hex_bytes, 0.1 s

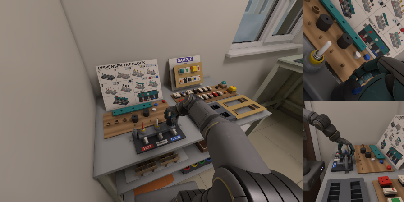R 101 464 423, 0 100 -1, -46 1 89, 44, tips 11 11 105, 18 68 105, 3 68 105. Camera 538, 0 62 79, 100 0 0

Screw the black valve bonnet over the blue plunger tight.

8008008007FF7FC5BE72280080080080080080080D802800
